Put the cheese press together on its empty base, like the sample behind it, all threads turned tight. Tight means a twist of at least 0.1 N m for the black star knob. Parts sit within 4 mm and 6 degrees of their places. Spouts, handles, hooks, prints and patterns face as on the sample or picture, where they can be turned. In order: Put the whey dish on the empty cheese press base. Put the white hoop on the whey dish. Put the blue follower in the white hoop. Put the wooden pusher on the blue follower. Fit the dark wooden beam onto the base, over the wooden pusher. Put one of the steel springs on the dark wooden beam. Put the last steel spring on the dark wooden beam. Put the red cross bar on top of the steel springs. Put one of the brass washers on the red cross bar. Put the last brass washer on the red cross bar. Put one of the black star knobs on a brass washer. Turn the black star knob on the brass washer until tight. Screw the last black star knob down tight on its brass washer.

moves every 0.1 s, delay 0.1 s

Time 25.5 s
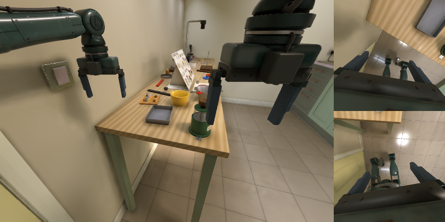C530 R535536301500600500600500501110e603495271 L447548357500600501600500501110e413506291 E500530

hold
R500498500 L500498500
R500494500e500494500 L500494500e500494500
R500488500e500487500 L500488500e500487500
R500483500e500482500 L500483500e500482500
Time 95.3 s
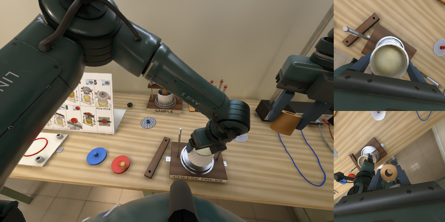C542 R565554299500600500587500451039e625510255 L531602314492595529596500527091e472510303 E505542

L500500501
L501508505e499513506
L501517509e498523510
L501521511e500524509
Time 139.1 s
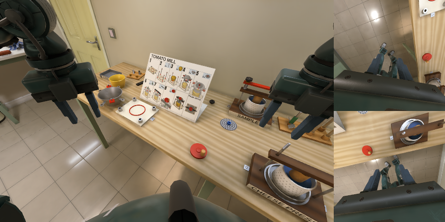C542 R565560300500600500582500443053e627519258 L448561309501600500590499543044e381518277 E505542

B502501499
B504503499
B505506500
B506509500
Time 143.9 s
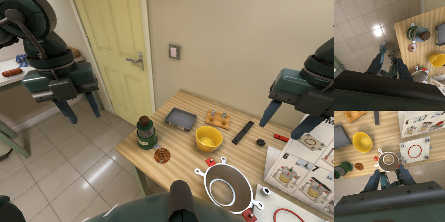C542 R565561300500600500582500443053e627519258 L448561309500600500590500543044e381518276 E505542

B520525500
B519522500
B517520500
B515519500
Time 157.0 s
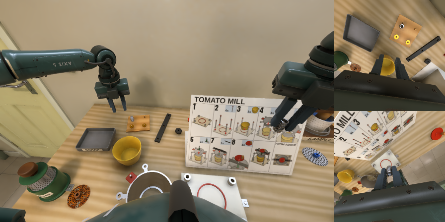C542 R565557300500600500587500450017e626517258 L450596357500600499596500528032e403531303 E505542

L503533543501504500500
L503533537501504500500
L502532529501504500500
L501527517
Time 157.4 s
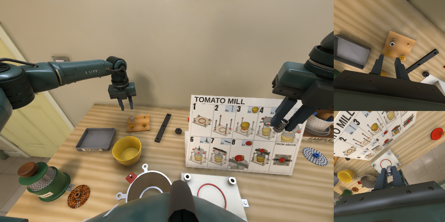C542 R565557299500600500587500450017e626517258 L451610374500600499597500522032e417541310 E505542

L500520507
L500510502
hold
hold
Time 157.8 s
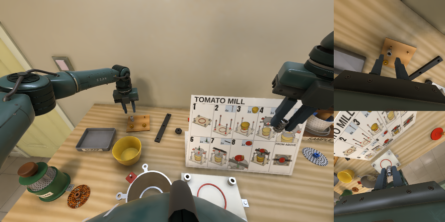C542 R565557300500600500587500450017e626517258 L451618377500600500598500521032e420545311 E505542

hold
hold
L500510500
L500521499
L500524499
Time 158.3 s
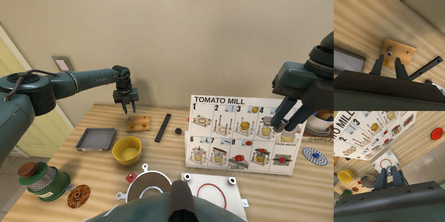C542 R565557300500600500587500450017e626517258 L451620377500600500598500521032e420547311 E505542

L500521500500501500500
L501518500
L501516500
L500510500
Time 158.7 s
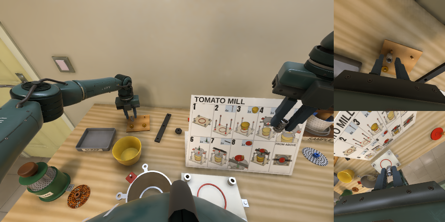C542 R565557300500600500587500450017e626517258 L451629377500600500598500520032e423552311 E505542

hold
hold
L500500500500500500482
L499500500
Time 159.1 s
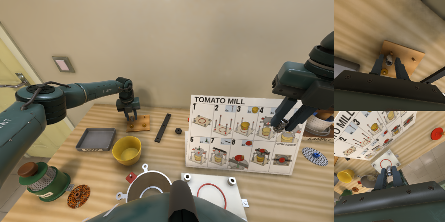C542 R565557300500600500587500450017e626517258 L451631377500600500598500520027e423552311 E505542

hold
hold
hold
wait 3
L500490500e498491501
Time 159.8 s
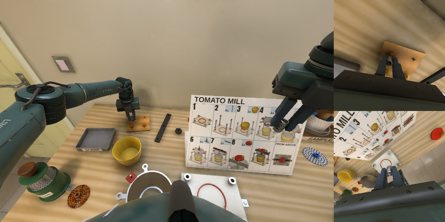C542 R565557300500600500587500450017e626517258 L451631377500600500598500520017e423552311 E505542

L500479500
L500474500
L500473498
L500471492500499500500
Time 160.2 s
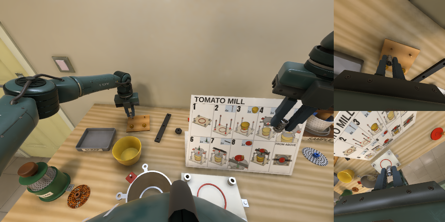C542 R565557300500600500587500450017e626517258 L451621377500600500598500520017e420545311 E505542

L499469484
L498467472499498500500
L498466463499497499500
L498465460
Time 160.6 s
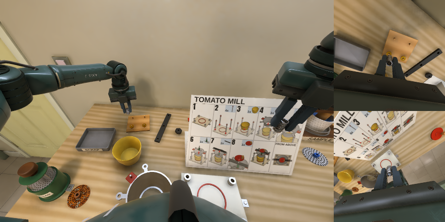C542 R565557300500600500587500450017e626517258 L451606365500600500597500523017e407536306 E505542

L498464459499498500500
L499465459499497500500e474479479
L499465459499497500500e477480479
L498465459499497500500e479484479
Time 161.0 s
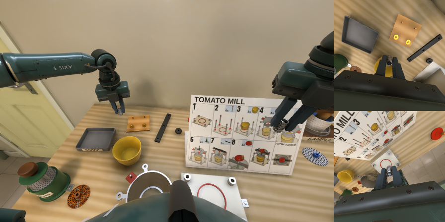C542 R565557300500600500587500450017e626518258 L450591347500600501596500527017e395527296 E505542

L498464460499497500500e481486479
L498465460499497500500
L498465459499497500500
L498464459499498500500
